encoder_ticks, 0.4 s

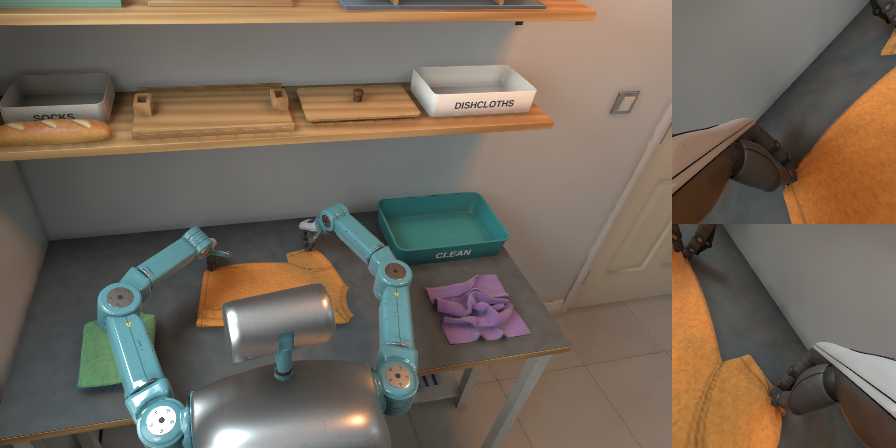R joints 115 22 -89 48 90 -57 2, 792 -175 816, 0 0 -100, 91 42 0, 0, tips 14 41 125, 21 49 125, 3 47 126. L joints 125 24 -105 71 78 -57 47, 753 139 815, 0 0 -100, -99 10 0, 0, tips 15 -41 124, 22 -51 126, 7 -50 125. Torso joints 78. Base. Camera -403 88 1950, 74 -22 -64, -23 -97 7
3361,2302,1038,2599,3068,1400,2067,0,14,41,125,21,49,125,3,47,126,3465,2325,857,2852,2934,1395,2585,0,15,-41,124,22,-51,126,7,-50,125,78,0,0,2048

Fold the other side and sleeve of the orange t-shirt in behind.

3384,2328,1020,2671,3027,1390,2177,0,20,76,105,19,26,113,6,35,118,3470,2331,859,2866,2934,1388,2589,0,20,-76,105,18,-27,113,5,-39,119,78,0,0,2048
